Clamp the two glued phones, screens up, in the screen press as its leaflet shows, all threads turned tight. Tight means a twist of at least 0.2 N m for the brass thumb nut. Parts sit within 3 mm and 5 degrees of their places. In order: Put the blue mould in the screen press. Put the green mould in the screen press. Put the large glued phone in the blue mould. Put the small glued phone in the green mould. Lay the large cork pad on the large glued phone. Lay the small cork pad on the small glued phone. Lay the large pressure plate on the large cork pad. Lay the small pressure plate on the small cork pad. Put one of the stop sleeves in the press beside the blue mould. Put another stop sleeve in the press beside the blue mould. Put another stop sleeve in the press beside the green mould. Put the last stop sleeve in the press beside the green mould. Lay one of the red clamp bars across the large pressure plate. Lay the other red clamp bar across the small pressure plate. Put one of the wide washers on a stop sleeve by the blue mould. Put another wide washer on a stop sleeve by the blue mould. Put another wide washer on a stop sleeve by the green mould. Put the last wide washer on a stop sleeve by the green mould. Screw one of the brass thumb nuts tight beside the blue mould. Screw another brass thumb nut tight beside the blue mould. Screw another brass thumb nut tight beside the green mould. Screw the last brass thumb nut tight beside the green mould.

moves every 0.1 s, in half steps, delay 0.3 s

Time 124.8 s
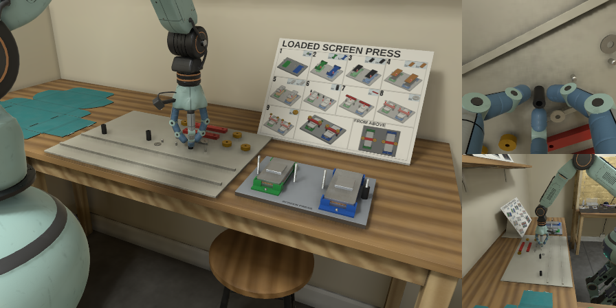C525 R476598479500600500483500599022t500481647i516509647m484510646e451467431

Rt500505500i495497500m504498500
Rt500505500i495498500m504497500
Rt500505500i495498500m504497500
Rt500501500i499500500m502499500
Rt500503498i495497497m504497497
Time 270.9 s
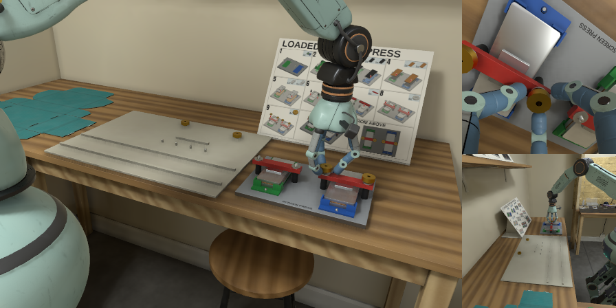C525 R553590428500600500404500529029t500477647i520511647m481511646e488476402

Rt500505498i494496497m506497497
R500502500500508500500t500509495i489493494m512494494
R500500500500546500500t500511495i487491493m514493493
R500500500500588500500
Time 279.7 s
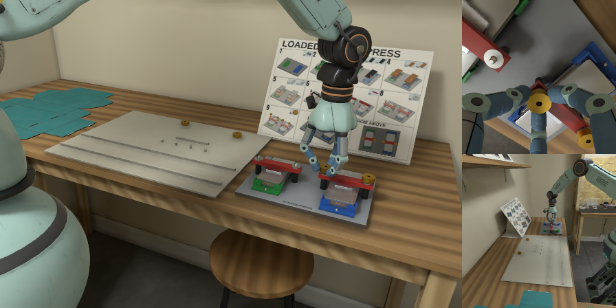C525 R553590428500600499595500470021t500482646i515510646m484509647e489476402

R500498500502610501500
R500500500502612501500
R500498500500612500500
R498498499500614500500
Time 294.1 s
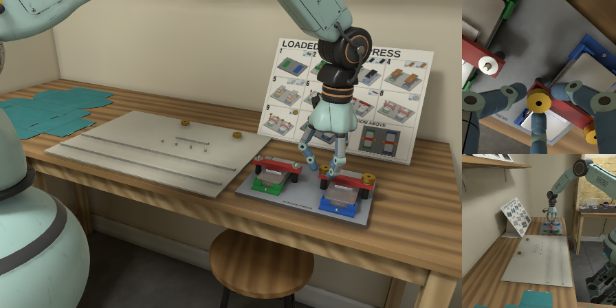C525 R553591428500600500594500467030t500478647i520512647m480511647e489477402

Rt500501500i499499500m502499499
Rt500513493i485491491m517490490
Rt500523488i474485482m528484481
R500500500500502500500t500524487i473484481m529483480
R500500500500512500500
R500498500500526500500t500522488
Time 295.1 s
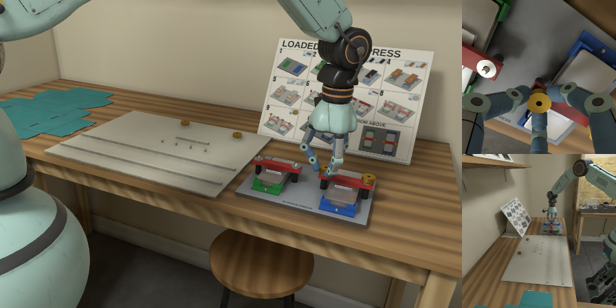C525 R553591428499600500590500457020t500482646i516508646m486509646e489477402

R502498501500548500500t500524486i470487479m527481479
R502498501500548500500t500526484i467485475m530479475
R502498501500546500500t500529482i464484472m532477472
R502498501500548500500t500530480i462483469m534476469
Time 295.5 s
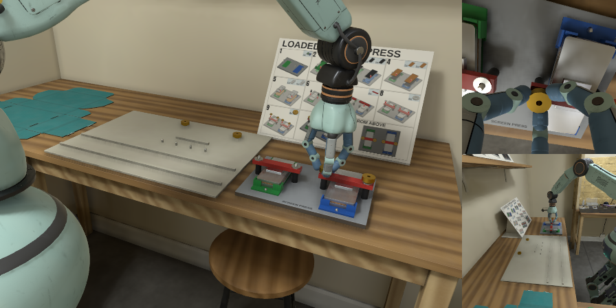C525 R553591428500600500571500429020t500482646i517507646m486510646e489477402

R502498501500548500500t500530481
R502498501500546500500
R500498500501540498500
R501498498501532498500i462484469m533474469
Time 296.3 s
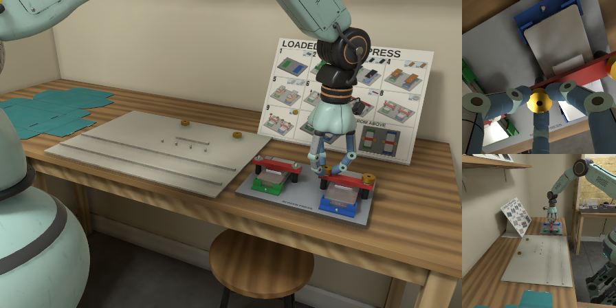C525 R553591428500600500513500401019t500482646i517507646m487511646e489476402

R503498499500528500500
R503498499500526500500
R503498499500526500500i460486469
R503498499500526500500
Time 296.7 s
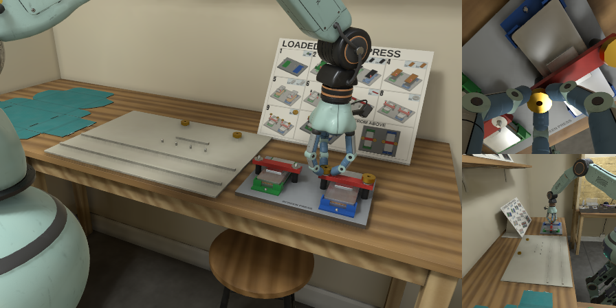C525 R553591428500600500493500400019t500482646i517507646m487510646e489477402

R501498498501516498500m531472470
hold
R503498499500502500500
hold
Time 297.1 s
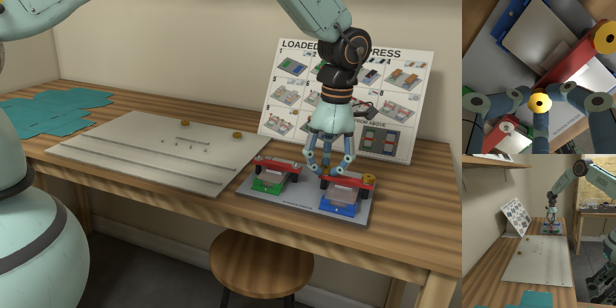C525 R553591428499600500475500403019t500483646i517507646m487510646e489477402

Rt501530481i460487469m530471470
R501498498500502500500
R501498498500510500500
R503498499500518500500
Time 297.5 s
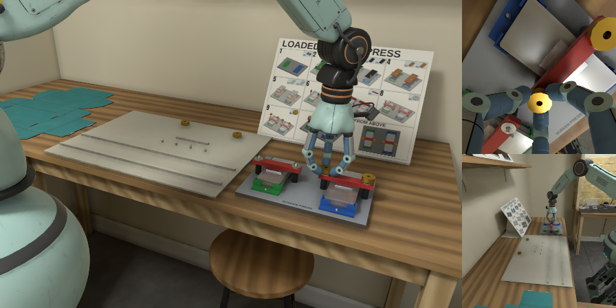C525 R553591428500600500472500404019t500482646i517507646m487510646e489477402

R503498499500520500500t501530481i459488468m530471469
R501498498500520500500
R501498498500522500500
R501498498500522500500
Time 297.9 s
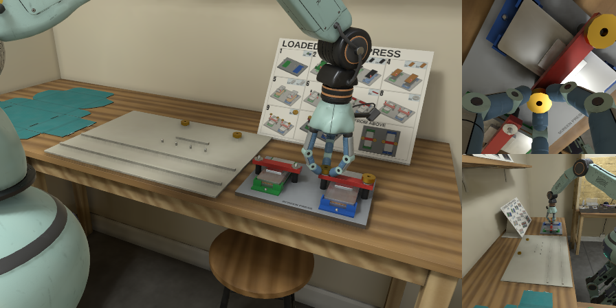C525 R553591428499600500467500406019t500482646i516508646m486510646e489477402

R501498498501522498500
R501498498501520498500
hold
R501498498500506500500
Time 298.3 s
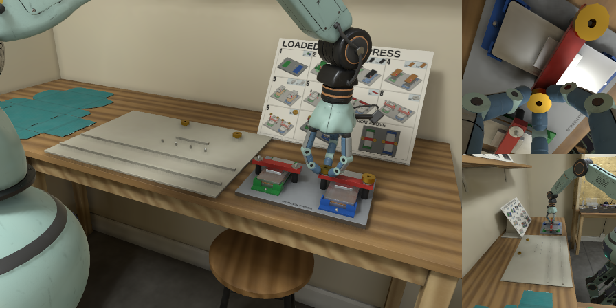C525 R553591428499600500454500411019t500482646i516508646m486509646e489477402

hold
Rt501530481m530470469
Rt501523487i467487477m527477477
Rt500508497i487496495m509491495
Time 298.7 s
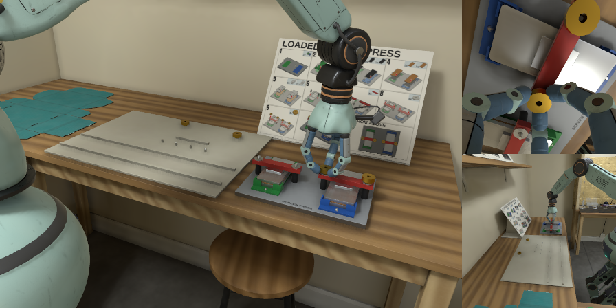C525 R553591428500600500446500416019t500482646i516508646m486509646e489476402

Rt500499500i501501500m499500500
Rt500497500i502502500m497501500
Rt500496500i503503500m496501500
R500500500t500498499
hold
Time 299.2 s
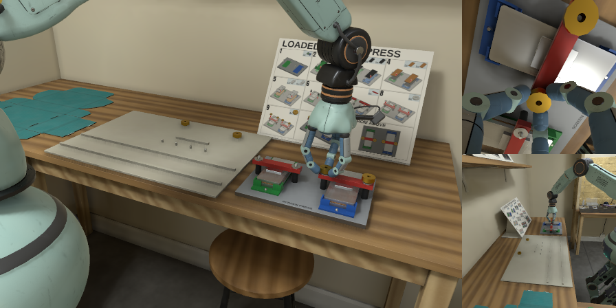C525 R553591428500600500446500416023t500480646i518508646m485511647e489476402

Rm498501500
R500496500t500499501i501502500m497501500
R499474502500494500500t500498501i501502500
R497452505500484500500t500498501
R486452520500460500500i501501500
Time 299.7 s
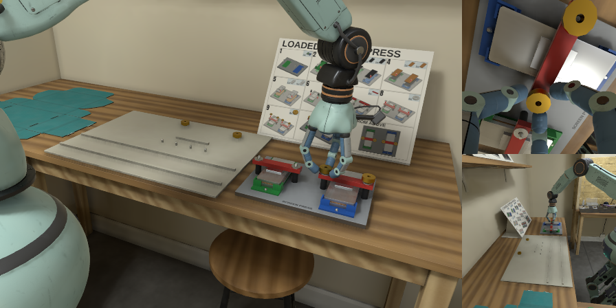C525 R553591428500600500445500416029t500478646i520510646m481512647e489476402

R475464539499438502500t500499500
R462480561497428501500
R450492575500428500500
R445500583500428500500
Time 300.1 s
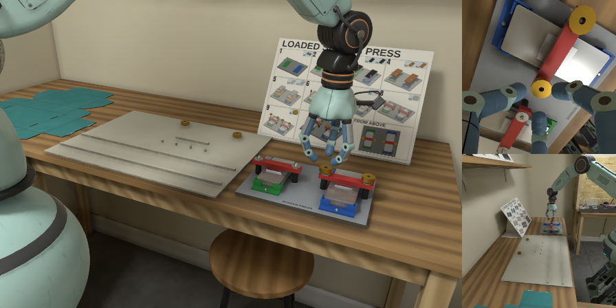C525 R552583430500600501458501409033t500476647i521512646m479513647e486472402

R443502585500428500500
R443500585500428500500
R442500587500426500500
R445502586502428501500
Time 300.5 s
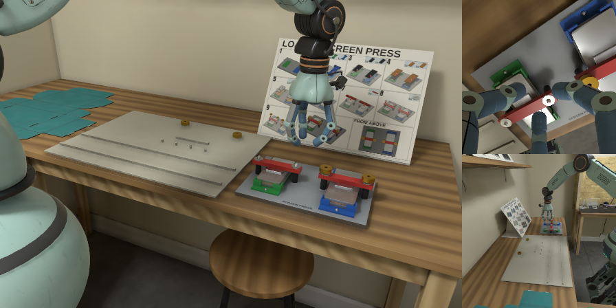C525 R542580445500600500512500401034t500475646i522512646m479513647e480470409

R446506584502430501500
R445512583500428500500
R445516583500428500500
R445524583500428500500
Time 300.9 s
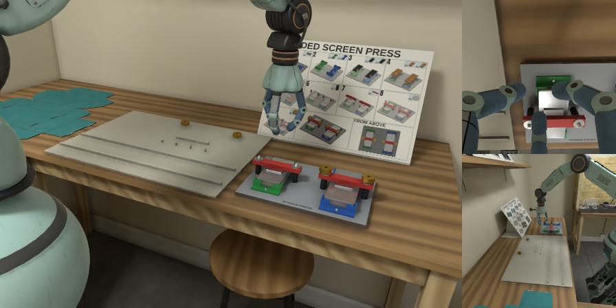C525 R530581464500600500562500421034t500475646i522512646m479513647e474472418

R450530579502430501500
R450534575502428501500
R456532567500428500500
R465526554500428500500
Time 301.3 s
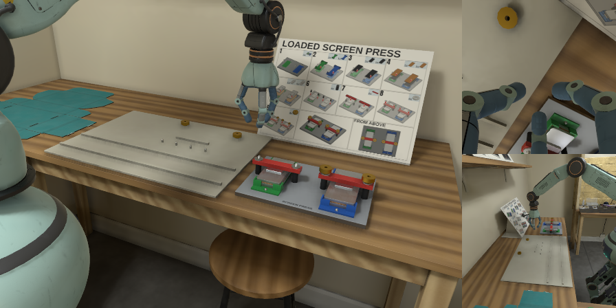C525 R519584482500600499594499465034t500475646i522512646m479513647e469477427

R475520539502434501500
R486510520503458499500
hold
R500498500500498500500
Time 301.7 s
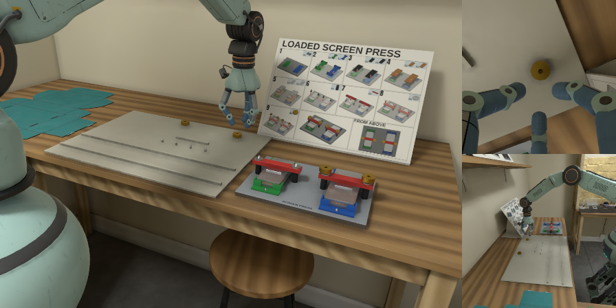C525 R509591497500600499598500519034t500475646i522512646m479513647e465487435

hold
hold
R500520500
R500540500
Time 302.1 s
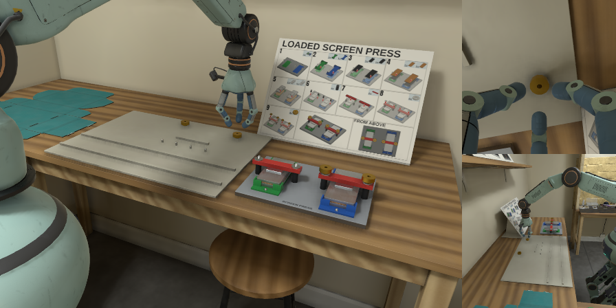C525 R508592500500600500593500537034t500475646i522512646m479513647e465488437

R500546500
R500536500
R500520500
hold
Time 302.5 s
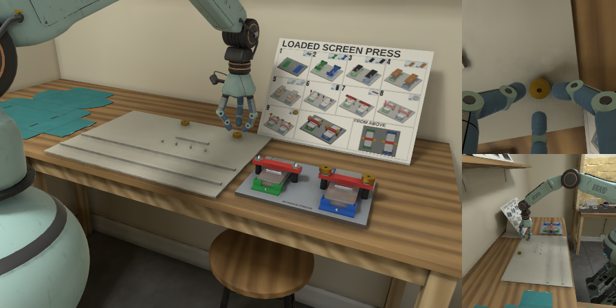C525 R508596500500600500593500537034t500475646i522512646m479513647e465491438

hold
Rt500505500i496498500m504497500
hold
Ri496498500m504497500
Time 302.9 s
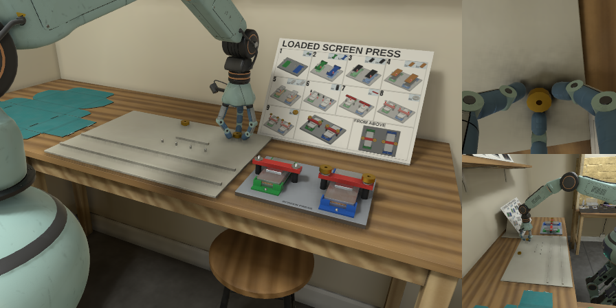C525 R508601500500600500593500537034t500475646i522512646m479512647e466494438

Rt500505500i496498500m505498500
Rt500505500i496498500m505498500
Rt500501500i499499500m501500500
Rt500504498i494496497m506496497
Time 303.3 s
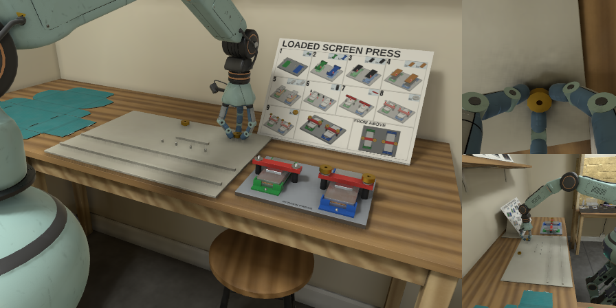C525 R508601500500600500593500537025t500480647i518510647m482510647e466494438

Rt500508496i489493494m511493494
R500498500t500511495i486492492m514492492
R500484500t500510495
R500466500
R500456500
R498454499
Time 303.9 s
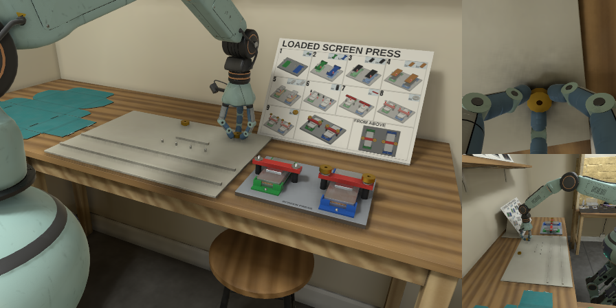C525 R508601500500600500593500537021t500482647i517509646m484509646e466494438

R500468500
hold
R500500500
hold
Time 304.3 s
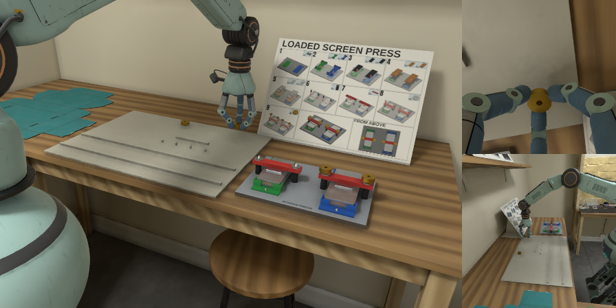C525 R508593500500600500593500537021t500482646i517509646m484509646e465489437

R499498497500496500500
R509494484500470500500
R516488470500442500500
R522484457500428500500
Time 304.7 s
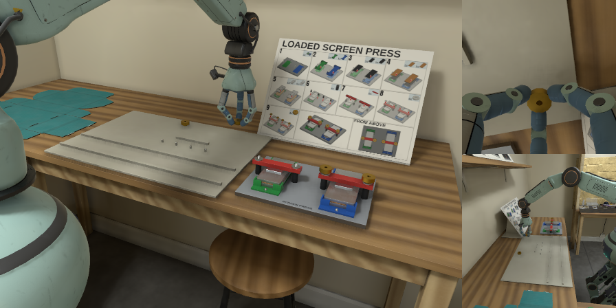C525 R508591500500600500593500537021t500482646i517509646m484509646e464488437

R525480449500426500500
R527480443498428499500
R529478440498428499500
R529480440500428500500
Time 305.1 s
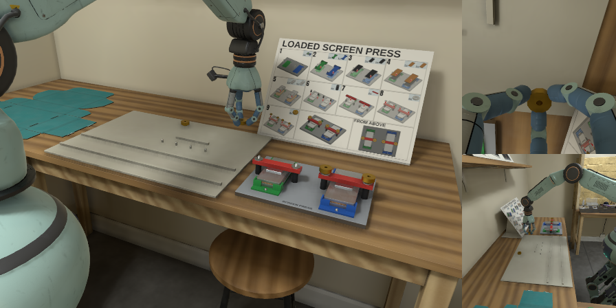C525 R511589493500600500569500572021t500482646i517509646m484509646e466483433

R531482438500426500500
R532486437498424499500
R532488437498426499500
R531492438498428499500
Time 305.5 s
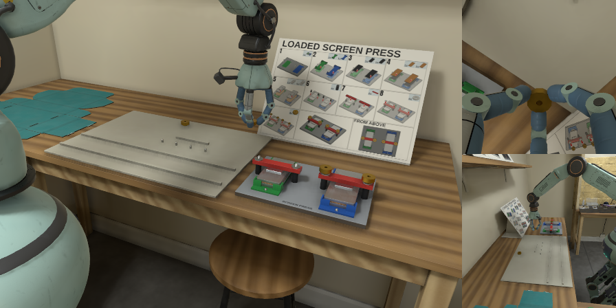C525 R517584480500600500522500597021t500482646i517509646m484509646e468475426

R531496438498428499500
R531498438498428499500
R532498437500428500500
R533500435500426500500
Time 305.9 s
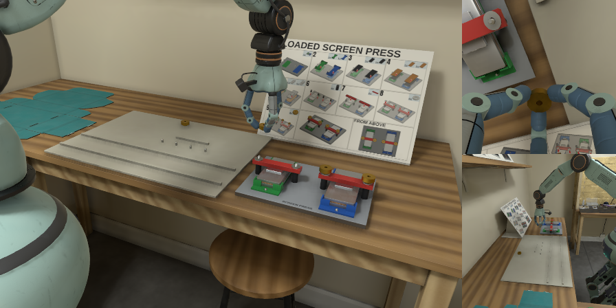C525 R524582466500600500467500594021t500482646i517509646m484509646e470470419

R531500438498428499500
R531500438498426499500
R528500442498426499500
R527500448498426499500
